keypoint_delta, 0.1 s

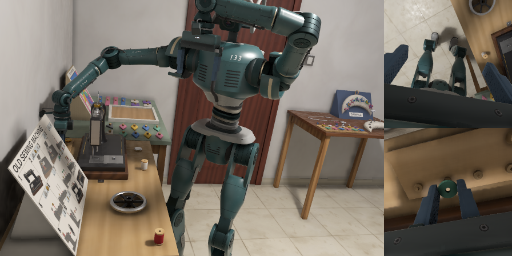R -494 585 1303, 0 100 0, -21 0 98, 27. L 35 155 1006, 0 100 0, -89 0 46, 110. Base. Camera 641, 4 32 95, 99 -13 0

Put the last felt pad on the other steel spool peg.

R498455509498500511503500489 L500500500 B500500500
